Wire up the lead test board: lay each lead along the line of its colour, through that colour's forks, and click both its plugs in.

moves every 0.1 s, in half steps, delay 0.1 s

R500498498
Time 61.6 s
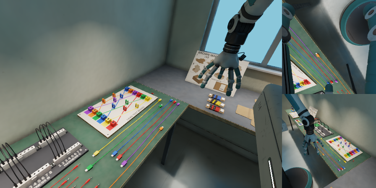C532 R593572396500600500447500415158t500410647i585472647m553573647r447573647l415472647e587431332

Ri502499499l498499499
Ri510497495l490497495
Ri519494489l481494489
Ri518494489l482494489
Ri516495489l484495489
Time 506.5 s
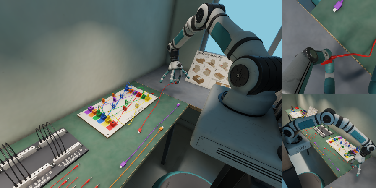C532 R572619486521590461433542561077t500494646i611464629m569594630r491514648l390464630e575505427

R492524519502442502500
R486520517504442502500
R478516514504440504500
R472512513503440506500
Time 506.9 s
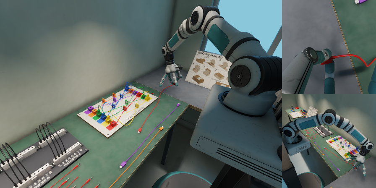C532 R570625491534591474412540526077t500494646i611464629m569594630r491514648l390464630e569508427

R466508515503442506500
R461506512503442508500
R457506510503442510500
R451504507501442510500
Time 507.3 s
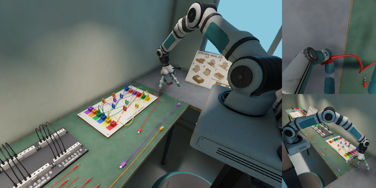C532 R562627495536593492407534485077t500494646i611464629m569594630r491514648l390464630e564505424

R447502505501442510500
R442504498501442512500
R436504493499442514500
R429504489495444514500
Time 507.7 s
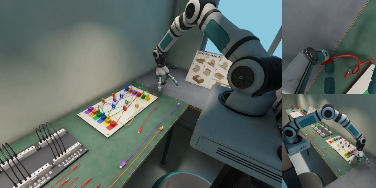C532 R550629496528596506420527446077t500494646i611464629m569594630r491514648l390464630e560501421

R423504484493444513500
R421506482492442515500
R422510478490444517500
R424518472486446517500
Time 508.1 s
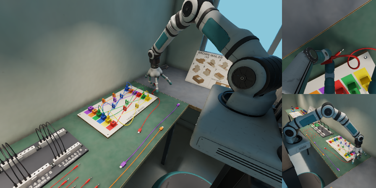C532 R532631493514599510449516415077t500494646i611464629m569594630r491514648l390464630e556500418

R433526469484450516500
R450534475485462512500
R468536483489474509500
R485534488493488505500
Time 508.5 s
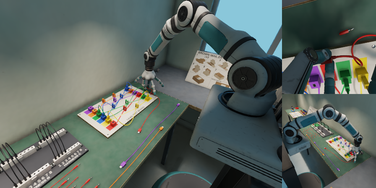C532 R519637487502600502478502402077t500494646i611464629m569594630r491514648l390464630e552504419

R496526496
R502514498
hold
hold
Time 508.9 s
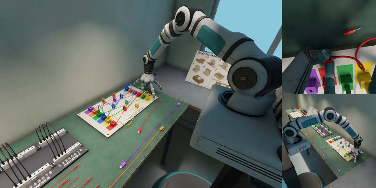C532 R517642487500600500482500402077t500494646i611464629m569594630r491514648l390464630e551509420

hold
hold
hold
hold
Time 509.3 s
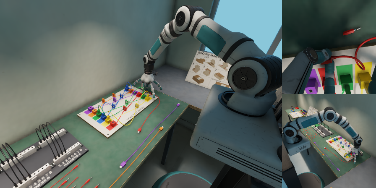C532 R517642487500600500481500402077t500494646i611464629m569594630r491514648l390464630e551509420

hold
hold
hold
hold
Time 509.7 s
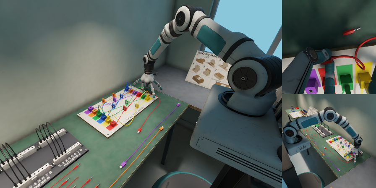C532 R517642487500600500481500402077t500494646i611464629m569594630r491514648l390464630e551509420

hold
hold
hold
hold
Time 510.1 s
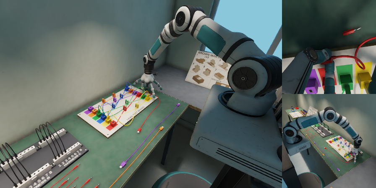C532 R517642487500600500481500402077t500494646i611464629m569594630r491514648l390464630e551509420

hold
hold
hold
hold
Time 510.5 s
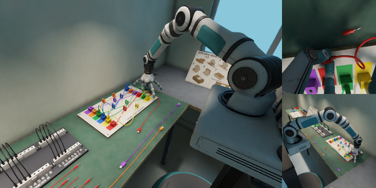C532 R517642487500600500481500402077t500494646i611464629m569594630r491514648l390464630e551509420

hold
hold
hold
hold
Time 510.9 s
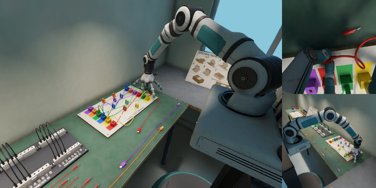C532 R517642487500600500481500402077t500494646i611464629m569594630r491514648l390464630e551509420

hold
hold
hold
hold
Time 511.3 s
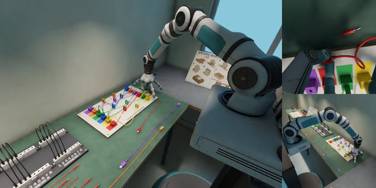C532 R517642487500600500481500402077t500494646i611464629m569594630r491514648l390464630e551509420

hold
hold
hold
hold
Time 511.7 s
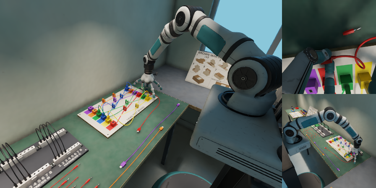C532 R517642487500600500481500402077t500494646i611464629m569594630r491514648l390464630e551509420

hold
hold
hold
hold
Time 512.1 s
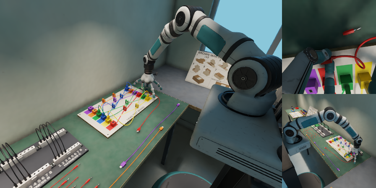C532 R517642487500600500481500402077t500494646i611464629m569594630r491514648l390464630e551509420

hold
hold
hold
hold
